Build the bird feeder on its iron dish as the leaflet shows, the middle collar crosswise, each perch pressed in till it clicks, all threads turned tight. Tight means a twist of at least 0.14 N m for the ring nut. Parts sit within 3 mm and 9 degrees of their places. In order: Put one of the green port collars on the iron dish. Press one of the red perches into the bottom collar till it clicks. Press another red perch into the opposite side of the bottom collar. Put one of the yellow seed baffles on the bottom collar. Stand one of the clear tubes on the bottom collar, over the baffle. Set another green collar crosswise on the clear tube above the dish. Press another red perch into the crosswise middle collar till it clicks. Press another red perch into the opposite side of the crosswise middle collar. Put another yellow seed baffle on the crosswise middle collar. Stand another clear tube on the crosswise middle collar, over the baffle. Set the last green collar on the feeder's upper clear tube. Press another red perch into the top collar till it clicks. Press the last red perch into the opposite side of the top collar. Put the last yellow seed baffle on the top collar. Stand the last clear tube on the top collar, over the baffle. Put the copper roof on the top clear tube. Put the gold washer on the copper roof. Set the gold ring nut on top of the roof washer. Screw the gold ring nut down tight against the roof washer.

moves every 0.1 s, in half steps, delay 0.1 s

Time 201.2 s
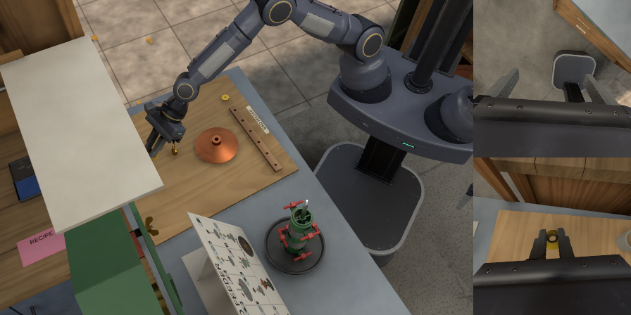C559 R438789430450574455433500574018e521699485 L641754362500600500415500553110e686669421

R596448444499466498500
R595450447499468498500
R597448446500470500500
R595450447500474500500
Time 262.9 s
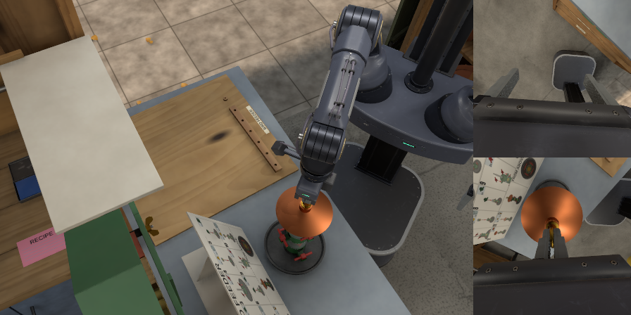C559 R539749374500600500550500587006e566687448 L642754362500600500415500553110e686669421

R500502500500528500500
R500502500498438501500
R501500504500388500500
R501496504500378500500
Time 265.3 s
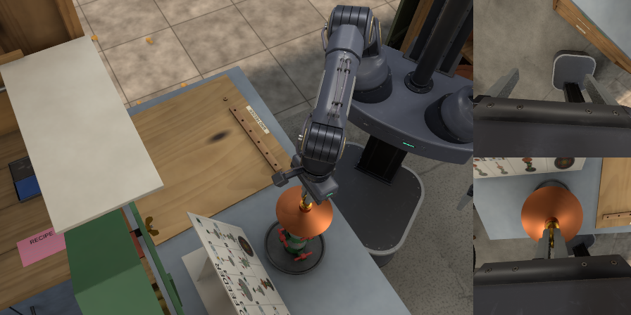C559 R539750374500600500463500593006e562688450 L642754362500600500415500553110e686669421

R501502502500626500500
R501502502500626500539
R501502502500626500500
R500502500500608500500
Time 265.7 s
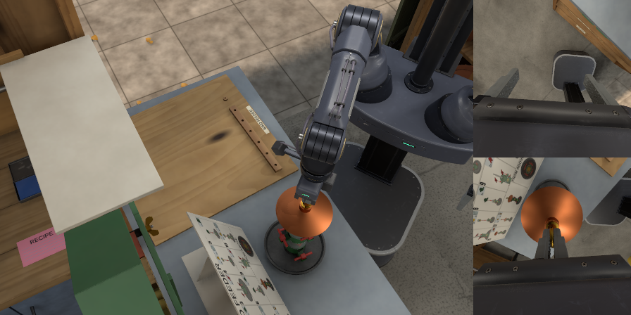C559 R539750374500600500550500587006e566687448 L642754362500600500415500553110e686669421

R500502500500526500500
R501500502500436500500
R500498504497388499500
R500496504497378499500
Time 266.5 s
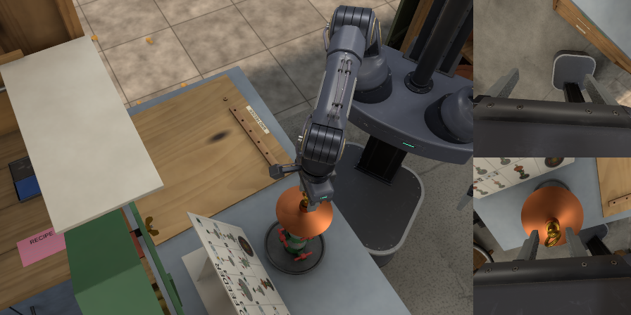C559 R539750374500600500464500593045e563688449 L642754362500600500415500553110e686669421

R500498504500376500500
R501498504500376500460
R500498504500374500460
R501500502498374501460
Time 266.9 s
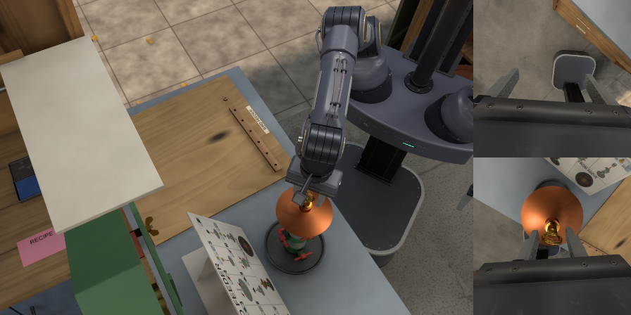C559 R539750374500600500404500529043e558688450 L642754362500600500415500553110e686669421

R499500503498378501464
R499500503500384500500
R499502503500424500500
R499502503500472500500
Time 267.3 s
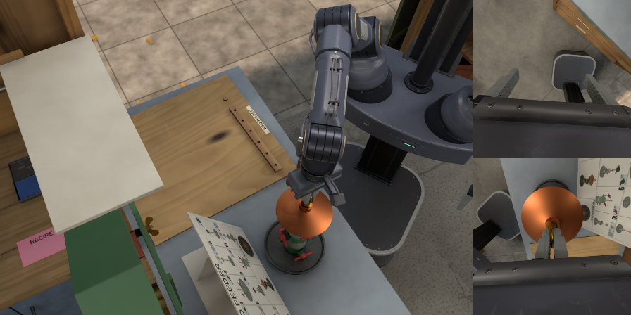C559 R539750374500600500414500448006e555689451 L642754362500600500415500553110e686669421

hold
hold
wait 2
R499502503500552500500
R499502503500600500500
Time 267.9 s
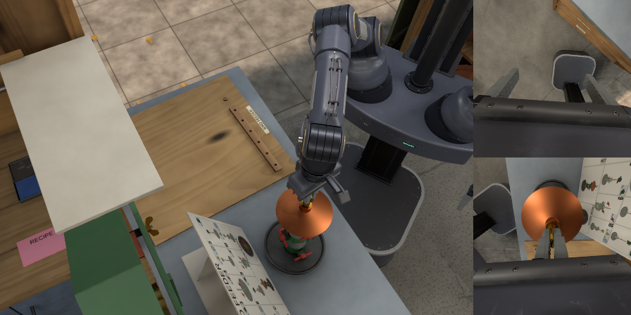C559 R539750374500600500417500444006e554690452 L642754362500600500415500553110e686669421

R499502503500624500500
R499502503500628500500
R499502503500628500500
R499502503500630500500
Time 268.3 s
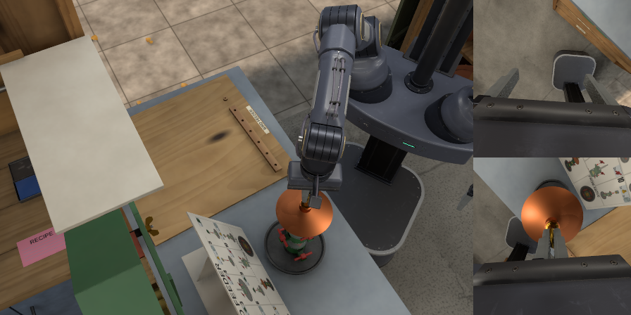C559 R539750374500600500401500517006e557688451 L642754362500600500415500553110e686669421

R499502503500628500500
R501502502499626498500
R501502502499626498500
R501502502499626498500
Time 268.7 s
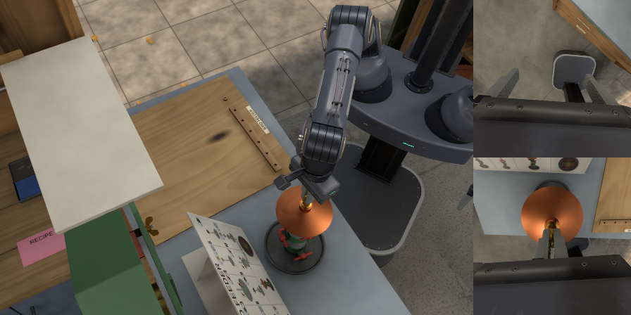C559 R539750374500600500453500589006e562687450 L642754362500600500415500553110e686669421

R501502502499628498500
R501502502499626498539
R501502502499626498500
R500502500499608498500
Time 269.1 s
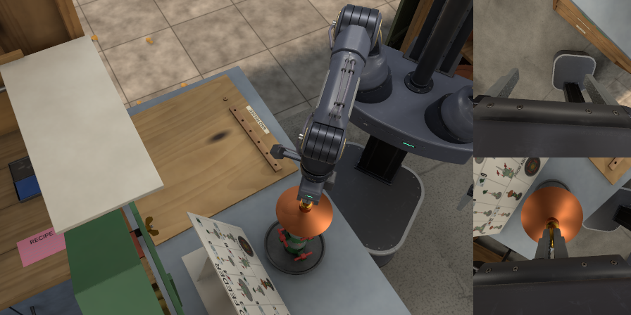C559 R539750374499600500540500591006e566687448 L642754362500600500415500553110e686669421

R500500500499530498500
R501498502500438500500
R501498504498386501500
R501498504498376501500
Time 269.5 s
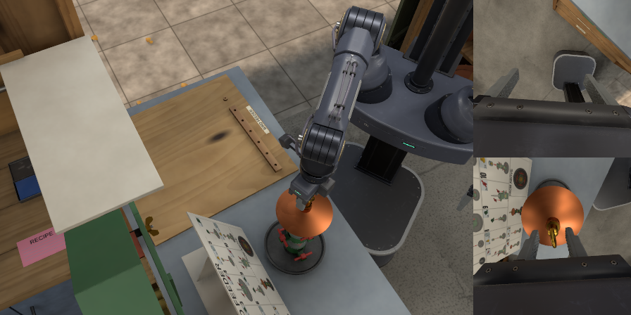C559 R539750374500600500559500581045e567688447 L642754362500600500415500553110e686669421

R499498503500374500500
R499500503500374500500
R501500502500374500500
R501498504500376500500
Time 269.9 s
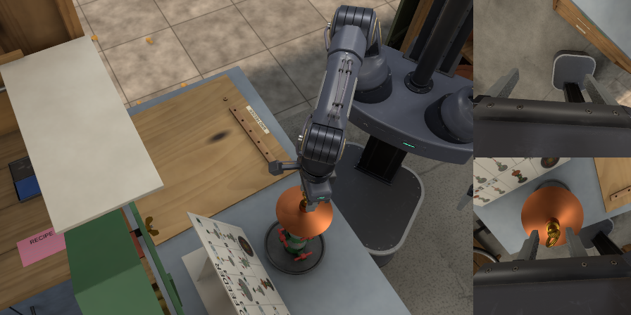C559 R539750374500600500474500597045e563688449 L642754362500600500415500553110e686669421

R501498504500376500500
R501498502500376500460
R499498503500376500460
R499498503500376500460
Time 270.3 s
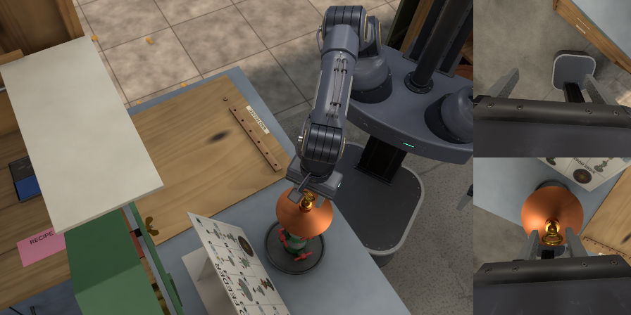C559 R539750374500600500408500540045e558688451 L642754362500600500415500553110e686669421

R500498504500376500500
R501500504500392500460
R501500502500474500471
R499500503499566503500
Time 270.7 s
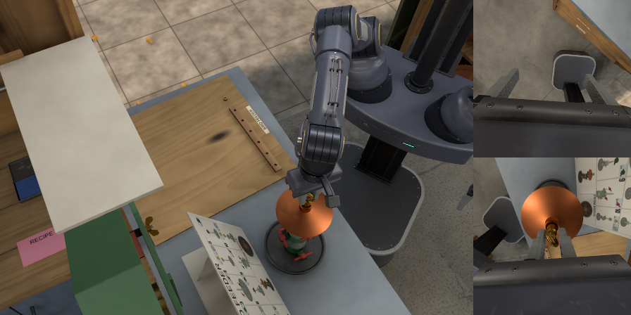C559 R539750374501600500410501457015e555690451 L642754362500600500415500553110e686669421

R499502503500616500500
R499502503500626500500
R499502503500626500500
R499502503500626500500
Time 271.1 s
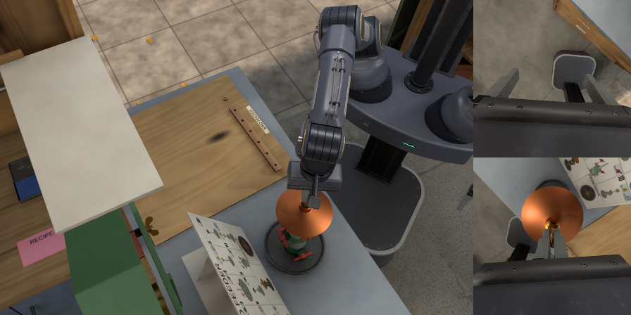C559 R539750374500600500402500519006e558688451 L642754362500600500415500553110e686669421

R499502503500626500500
R501502502500626500500
R501502502500624500500
R501502502500626500500
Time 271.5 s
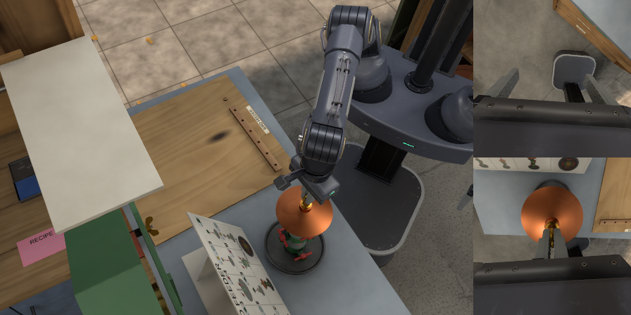C559 R539750374500600500453500588006e562688450 L642754362500600500415500553110e686669421

R501502502499628498500
R501502502499628498539
R501502502499628498500
R500502500499610498500
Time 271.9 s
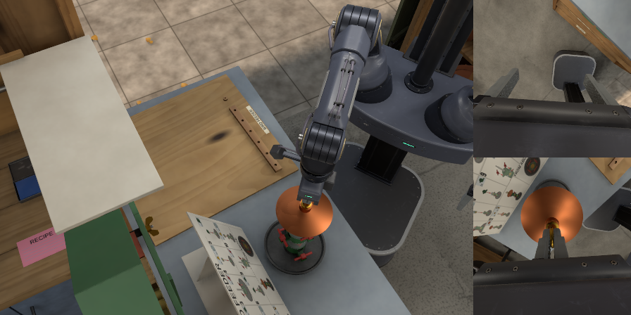C559 R539750374500600500540500592006e566687448 L642754362500600500415500553110e686669421

R501500502500528500500
R501496502500434500500
R501498504500386500500
R500498504498376501500
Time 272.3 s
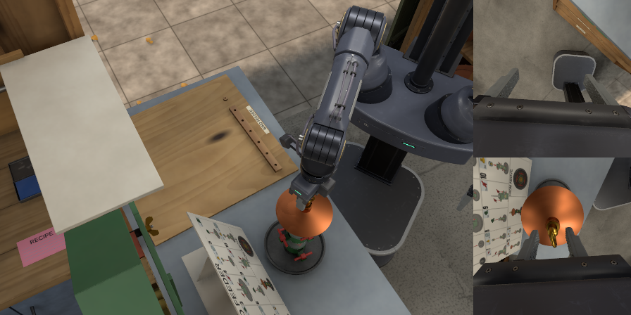C559 R539750374500600500560500580045e567687448 L642754362500600500415500553110e686669421

R500498504498376501500
R499498503500376500500
R501500502500376500500
R501500502500378500500
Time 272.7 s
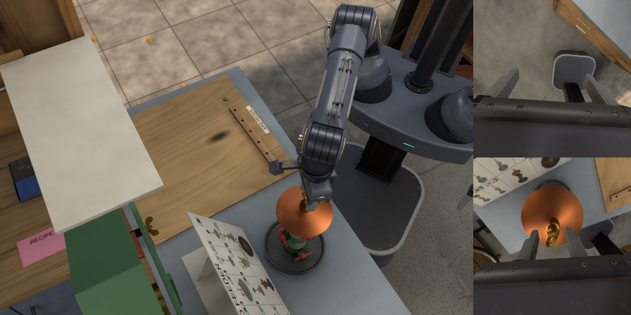C559 R539750374500600500474500596045e563687450 L642754362500600500415500553110e686669421

R501498504500376500500
R501498504500374500460
R499498503500374500460
R499500503500376500460
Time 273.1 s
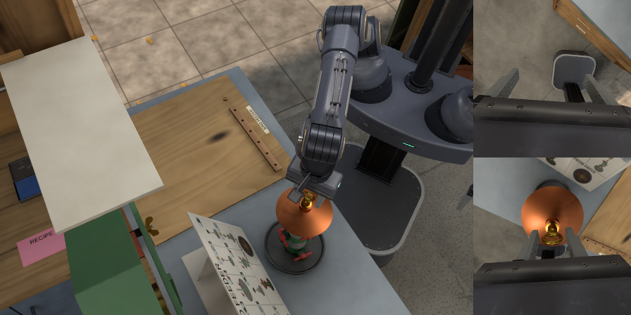C559 R539750374500600500408500540045e558688451 L642754362500600500415500553110e686669421

R499500503500374500464
R500500504501384502500
R500502504501424502500
R499502503500470500500
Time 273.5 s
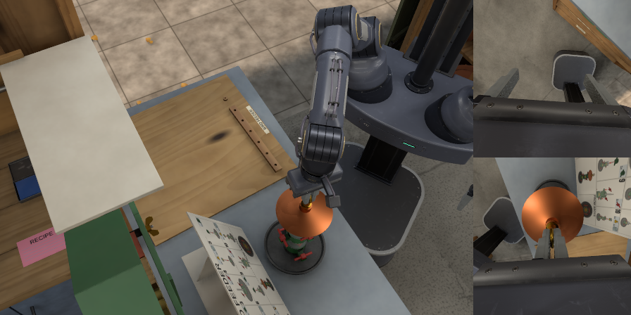C559 R539750374500600500410500456006e555690451 L642754362500600500415500553110e686669421

hold
hold
hold
hold
R497502503500550500500
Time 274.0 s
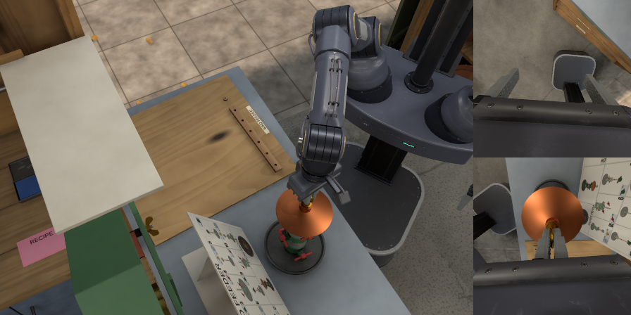C559 R539750374500600500417500444006e554690451 L642754362500600500415500553110e686669421

R497502503500600500500
R497502503500624500500
R500502504500628500500
R500502504500630500500
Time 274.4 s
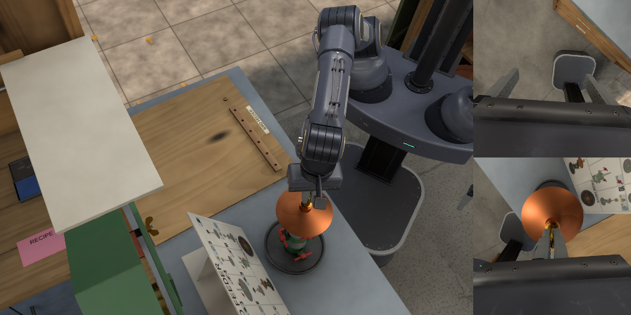C559 R539750374500600500400500507006e556689451 L642754362500600500415500553110e686669421

R500502504500626500500
R500502504500628500500
R501502504500630500500
R501502504500628500500
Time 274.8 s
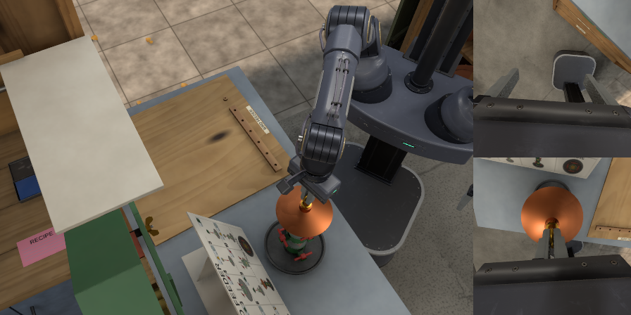C559 R539750374500600500443500582006e560688450 L642754362500600500415500553110e686669421

R501502502499628498500
R501502502499626498500
R503502501499630498539
R503502501499628498500
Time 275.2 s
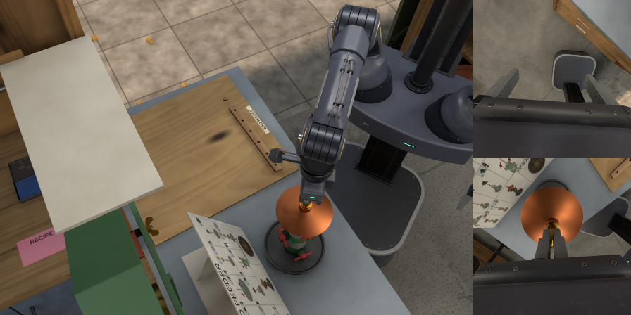C559 R539750374500600500530500596006e565687449 L642754362500600500415500553110e686669421

R502502499499608498500
R502502499500528500500
R502502499500438500500
R499500503499388498500
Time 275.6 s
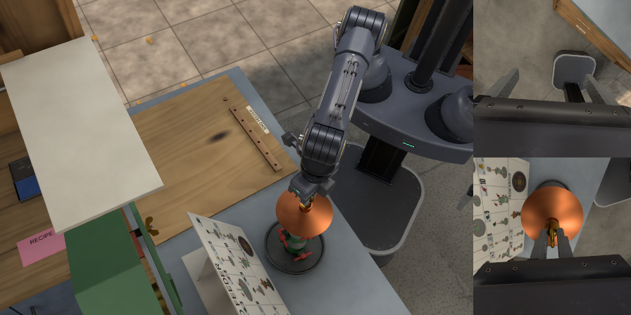C559 R539750374500600501567500575023e568687447 L642754362500600500415500553110e686669421

R500496504497378499500
R500498504498376501500
R501498502500376500500
R501500502500376500500
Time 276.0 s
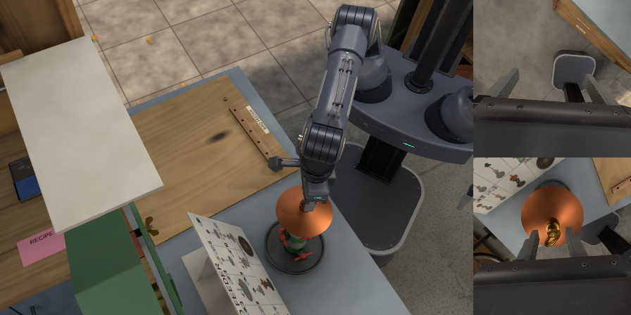C559 R539750374500600500485500599045e564687449 L642754362500600500415500553110e686669421

R501500502500376500500
R501498504500378500500
R501498504500376500460
R499498503500376500460
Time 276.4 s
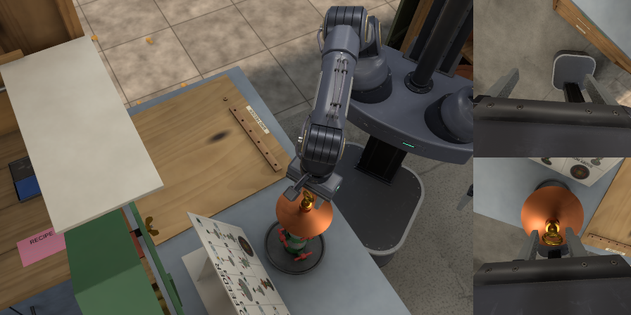C559 R539750374500600500413500550045e559688450 L642754362500600500415500553110e686669421

R499498503500378500460
R499500503500374500500
R501500502498390501468
R499498503498478501500
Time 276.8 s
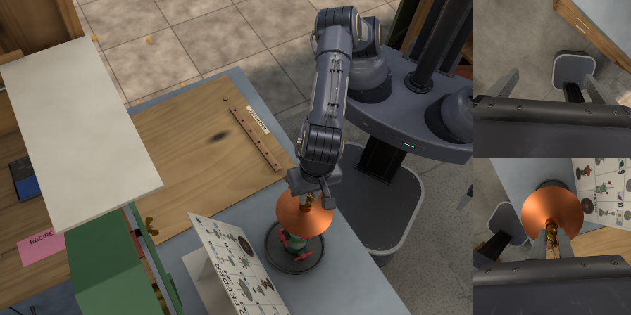C559 R539750374501600500407501464012e555689451 L642754362500600500415500553110e686669421

R499502503500566500500
R499502503500616500500
R499502503500626500500
R499502503500626500500
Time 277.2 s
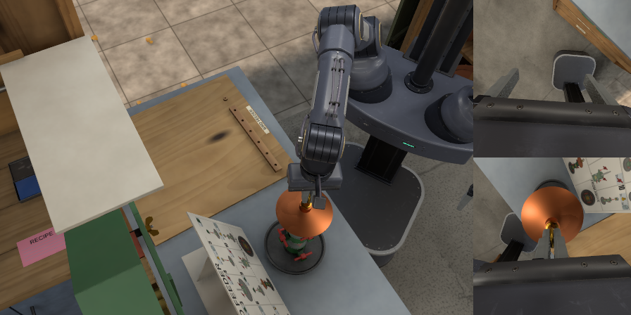C559 R539750374500600500400500508006e556689451 L642754362500600500415500553110e686669421

R499502503500624500500
R500502504500624500500
R501502502500628500500
R501502502499628498500
